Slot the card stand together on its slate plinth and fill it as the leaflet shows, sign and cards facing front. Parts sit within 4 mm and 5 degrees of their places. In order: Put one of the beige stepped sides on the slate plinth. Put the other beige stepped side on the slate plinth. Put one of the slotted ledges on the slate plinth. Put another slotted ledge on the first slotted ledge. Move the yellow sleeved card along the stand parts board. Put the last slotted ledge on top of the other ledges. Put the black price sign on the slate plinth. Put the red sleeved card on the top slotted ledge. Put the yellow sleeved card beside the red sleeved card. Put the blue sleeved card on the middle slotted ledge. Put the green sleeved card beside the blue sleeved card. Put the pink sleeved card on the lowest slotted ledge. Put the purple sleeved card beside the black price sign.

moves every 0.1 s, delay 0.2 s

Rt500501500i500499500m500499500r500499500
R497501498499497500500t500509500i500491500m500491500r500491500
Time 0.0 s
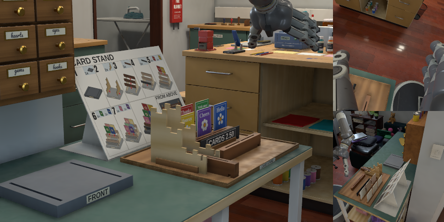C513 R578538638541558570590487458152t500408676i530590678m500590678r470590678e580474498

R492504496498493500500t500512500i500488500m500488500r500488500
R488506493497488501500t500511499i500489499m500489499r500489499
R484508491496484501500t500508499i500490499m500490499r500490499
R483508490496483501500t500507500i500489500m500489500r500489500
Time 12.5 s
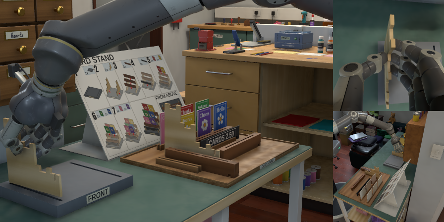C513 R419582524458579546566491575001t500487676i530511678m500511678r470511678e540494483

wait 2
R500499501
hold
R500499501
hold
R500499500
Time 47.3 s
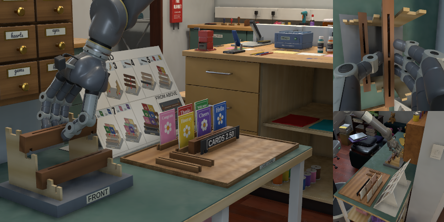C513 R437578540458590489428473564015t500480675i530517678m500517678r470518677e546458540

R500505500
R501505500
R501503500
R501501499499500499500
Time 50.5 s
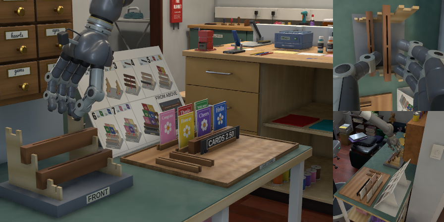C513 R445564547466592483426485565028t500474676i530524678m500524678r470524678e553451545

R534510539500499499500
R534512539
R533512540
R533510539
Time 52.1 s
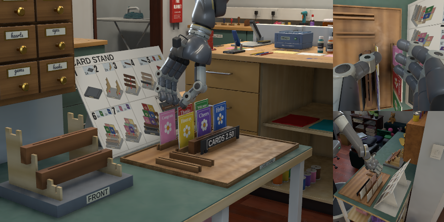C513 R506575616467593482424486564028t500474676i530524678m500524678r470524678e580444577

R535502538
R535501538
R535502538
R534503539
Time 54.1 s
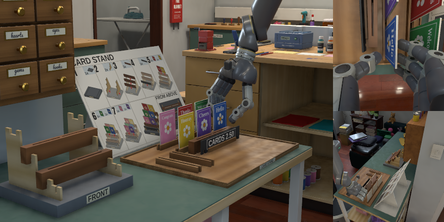C513 R541599654469593481423487562028t500474676i530524678m500524678r470524678e589462605

R489502484
R488499483
R488500484
R489499486
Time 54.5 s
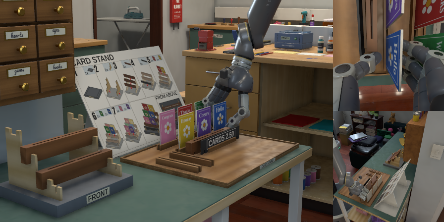C513 R536601647469593481423487562027t500474676i530524678m500524678r470524678e587462604

R493496490
R497490495
R499486499
R500486500
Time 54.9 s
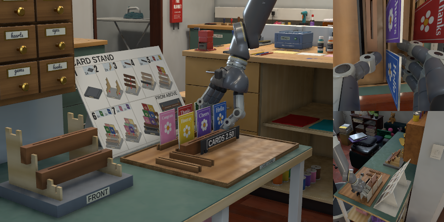C513 R533599643469593481423487562027t500474676i530524678m500524678r470524678e586459601

R500490500
hold
R500499500
hold
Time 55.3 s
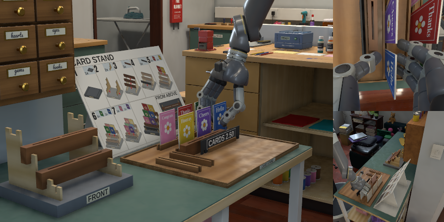C513 R533595643469593481423487562027t500474676i530524678m500524678r470524678e586457599

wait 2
R497480500
R493460497t500504500i500495500m500495500r500496500
R485457486500500500500t500505500i500494500r500495500
R476466473499500500500i500494500m500495500
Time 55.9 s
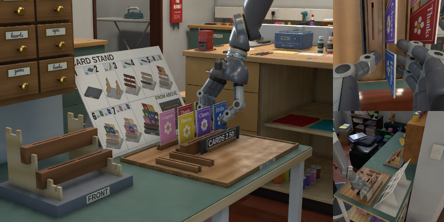C513 R532589643469593481423487562027t500474676i530524678m500524678r470524678e587452594

R470478466498500500500t500505500i500496500m500495500r500495500
R469488462498500500500t500502499i500498499m500498499r500499499
R470495459498500500500t500508497i500495498m500495498r500496498
R472499459498500500500t500501500i500498500m500499500r500499500
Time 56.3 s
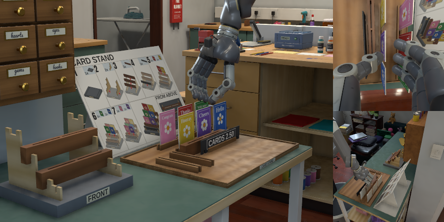C513 R521576631469593480423488563016t500479676i530518678m500518678r470518678e585445584

R478503465t500505499i500497500m500497500r500497500
R486506474499499500500t500508497i500496499m500495499r500496499
R493504486t500499501i500502500m500501500r500500501
R498501495499500501500
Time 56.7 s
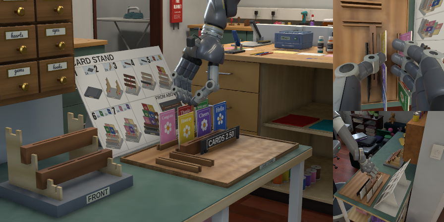C513 R510576614469593478423489563008t500483674i530514678m500515677r470516677e581444578

Rm500503501
R501500501
R500502501
R500512501
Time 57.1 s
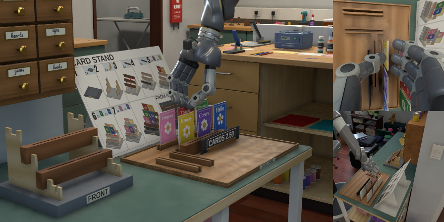C513 R509577612469592477423489563010t500483675i530516678m500516678r470516678e581444578

R500523501
R500526500
R501523500
R501513499500501500500
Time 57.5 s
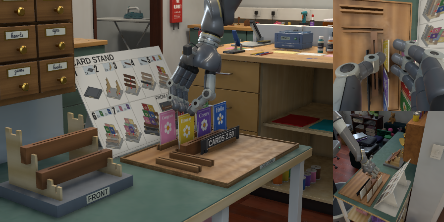C513 R509584612469592477423489563011t500482675i530517678m500516678r470516678e579448583

hold
hold
Rt500503500i500497500m500496500r500496500
Rt500504500i500496500r500495500
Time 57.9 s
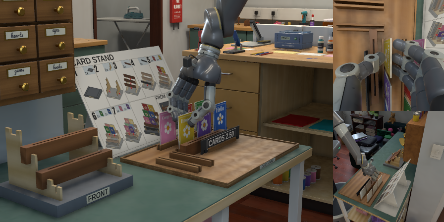C513 R509589612469592477423490563011t500482675i530517678m500516678r470516678e578449584

Ri500496500m500495500r500495500
Rt500504500i500496500m500495500r500495500
Rt500504500i500496500m500495500r500495500
Rt500504500i500496500m500495500r500495500
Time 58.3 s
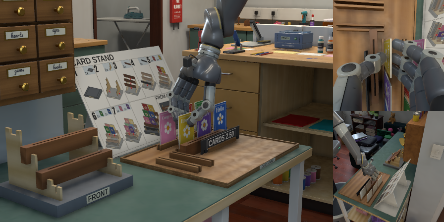C513 R509589612469592477423489563004t500485675i530513678m500512678r470512678e578449584

Rt500499500i500496500m500500499r500499499
Rt500502499i500500499m500499499r500498499
Rt500506497i500499499m500497498r500496498
Rt500510496i500498499m500495499r500494498
R500499500t500510496i500496499
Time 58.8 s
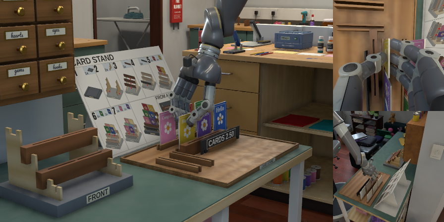C513 R509589612469592477423489563000t500487676i530510678m500510678r470509678e578449584

R500494500
R500489500m500495498
R500488500
R500489500
R500494501
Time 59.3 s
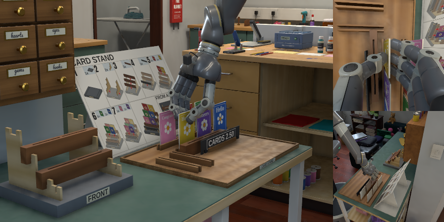C513 R509585612468592477423489563000t500487675i530510678m500509678r470509678e579447582

hold
R500500500
hold
hold
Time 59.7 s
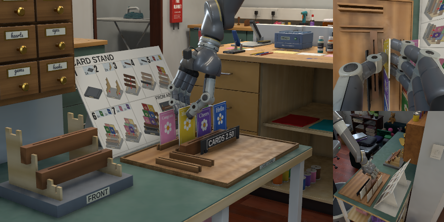C513 R509583612469592477423489563000t500487675i530510678m500509678r470508678e579447582

hold
R500491497500504500500
R499483494500508500500
R498484490500512500500
R497491487500516500500
R495494486501518500500
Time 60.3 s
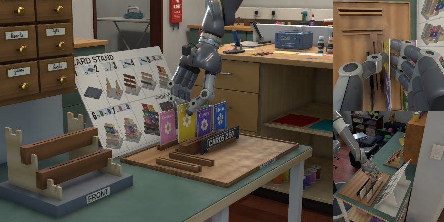C513 R509579610467592480429489570000t500487675i530510678m500509678r470508678e581443576

R495494486501519500500
R496495484501519500500
R496496482500518501500
R496497479500518501500
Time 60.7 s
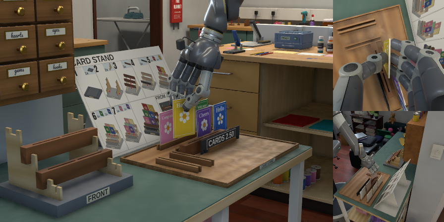C513 R507576605462592491451489587000t500487675i530510678m500509678r470508678e583438567

R496499478501518500500
R496500478501518500500
R496500479501518500500
R495501483501518500500
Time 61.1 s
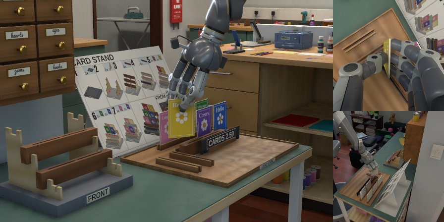C513 R505575596461592502477488597000t500487675i530510678m500509678r470508678e583435557

R495504487500518500500
R495507491500518500500
R496508492501517500500
R496508491501517500500e483506473
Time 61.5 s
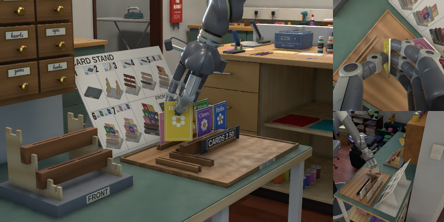C513 R503576589463592513505488599000t500487675i530510678m500509678r470508678e579434546

R496507490500517500500e484507470
R496506489500516500500e484508466
R496504487501516500500e485509463
R496503487501516500500e487510460
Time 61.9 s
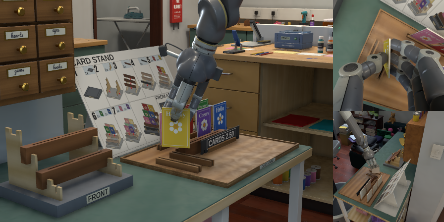C513 R502579585467592522530488595000t500487675i530510678m500509678r470508678e572437533

R496502486501517500500e488513457
R496502485501517500500e489515457
R496505487501513500500
R498507492501509500500
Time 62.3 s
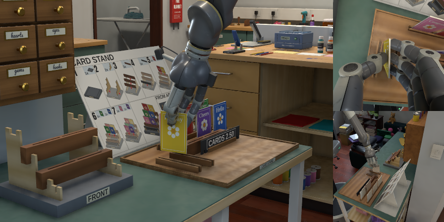C513 R500581579474592530553487584000t500487675i530510678m500509678r470508678e567442516

R499504497
R500501499
hold
hold
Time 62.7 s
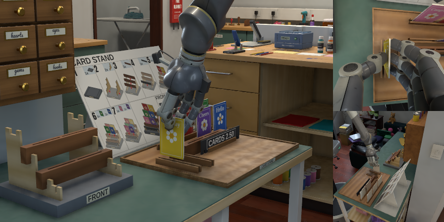C513 R499582576477591534562486577000t500487675i530510678m500509678r470508678e564446509

hold
R500501500499500499500
R501502500499499499500i500495498r500496498
R500502500
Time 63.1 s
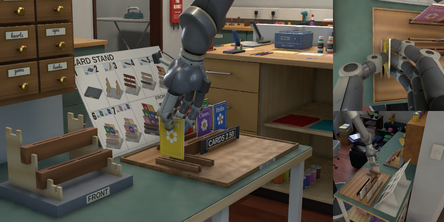C513 R499583576478592534562486577000t500487675i530510678m500509678r470508678e564446510

R500503499
R500503500
R501503501
R501504500
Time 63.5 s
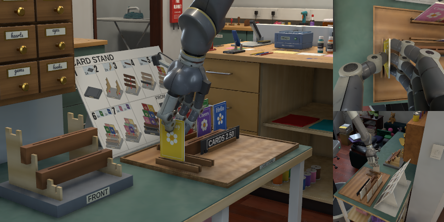C513 R499584576478592533561486578000t500487675i530510678m500509678r470508678e563446510

R500505499
R499505500
R500506500
R501506500
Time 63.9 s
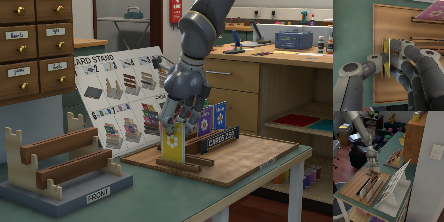C513 R499586576478592533561486578000t500487675i530510678m500509678r470508678e562447511

R500506500
R500504500
hold
hold
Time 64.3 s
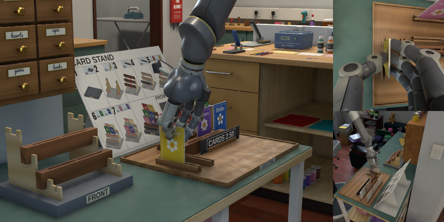C513 R499589576478592533561486578000t500487675i530510678m500509678r470508678e560448512

hold
Rt500507497i500497498m500497498r500497499
Rt500502499i500499499m500499499r500499499
Rt500499500i500501500m500501500r500501500
Rt500498500i500502500m500502500r500502500
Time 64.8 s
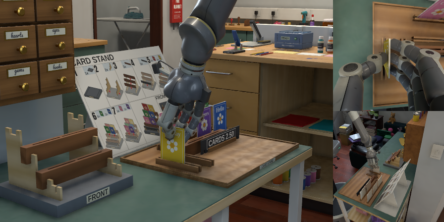C513 R499589576478592533561486578000t500487675i530510678m500509678r470509678e560448512

Rt500497500i500503500m500503500r500503500
Rt500496500i500504500m500504500r500504500
Rt500497500m500504500r500505500
Rt500499500
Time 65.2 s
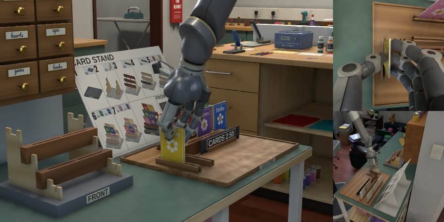C513 R499588576478592533561486578005t500484676i530513678m500512678r470512678e560448512

hold
hold
R500485500500499500500
R500471501500497499500t500496500i500505500m500504500r500504500
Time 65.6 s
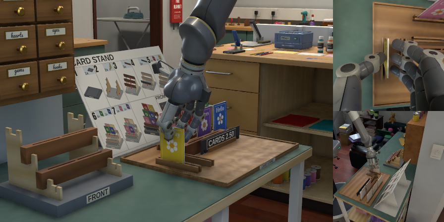C513 R499588576478592533561486578009t500483676i530515678m500515678r470516678e560448512

R503474505500491498500t500491500i500509500m500509500r500508500
R506486510501485497500
R507495513501483496500r500505500
R508500513501483496500
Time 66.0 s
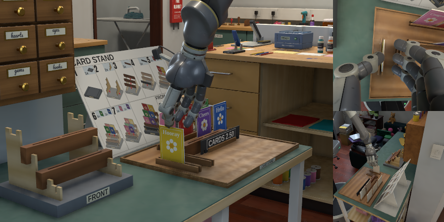C513 R501579578476592531550485585022t500477676i530522678m500522678r470522678e568441516

R507503512501484496500
R506505512501484496500
R505506511501483496500
R505507509501483496500
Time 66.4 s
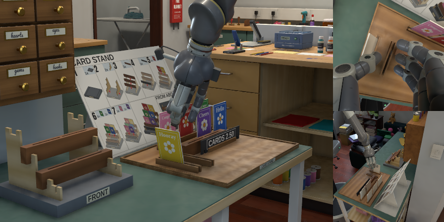C513 R503580583475593527528481594027t500474676i530524678m500524678r470524678e570439525

R504507509501483497500
R503507508500483497500
R504508508500484496500
R503508508501484496500
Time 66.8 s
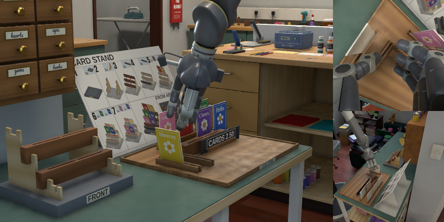C513 R505583587474594521498478598027t500474676i530524678m500524678r470524678e571438540

R503508508501483496500
R504508509500483496500
R504509509500484497500
R504508509501484497500
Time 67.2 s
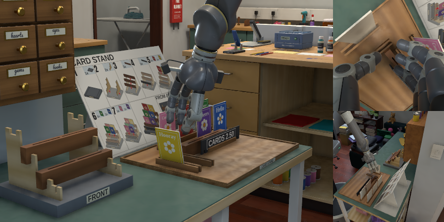C513 R507587591475596515472478593027t500474676i530524678m500524678r470524678e571439551

R504507509501483496500
R504507509500483496500
R504507510500484497500
R504506510501484497500
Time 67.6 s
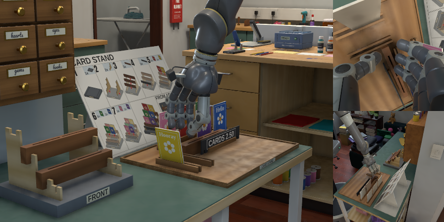C513 R509591595477597510447479582027t500474676i530524678m500524678r470524678e571441560

R505506509501483496500
R504506509501484496500
R504504508501488497500
R503503504500491498500
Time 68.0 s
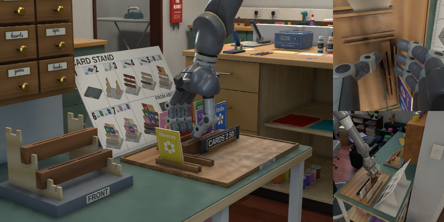C513 R511593599481598507427481566027t500474676i530524678m500524678r470524678e572443568

R501501502
R500500501500499500500
hold
R500500500
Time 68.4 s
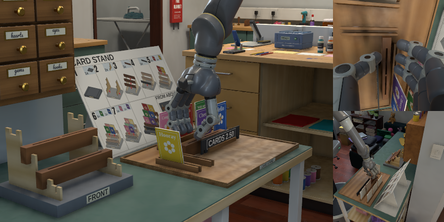C513 R511594600482598505422482560027t500474676i530524678m500524678r470524678e572444570

R500502501
R500510500
R500518500
R499520500
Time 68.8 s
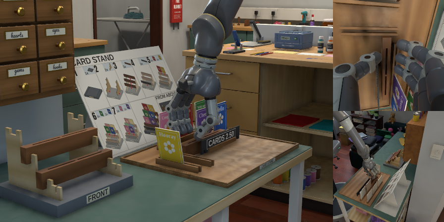C513 R511596600482598505422482560027t500474676i530524678m500524678r470524678e571445571

R499517500
R500510499
hold
hold
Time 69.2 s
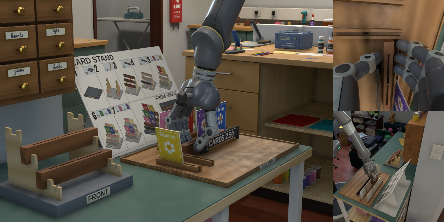C513 R511603600482598505422482560027t500474676i530524678m500524678r470523678e567449574

Rt500504500i500496500m500496500r500496500
Rt500505500m500495500r500495500
Ri500496500m500495500r500495500
R501501500t500505500i500495500m500495500r500494500
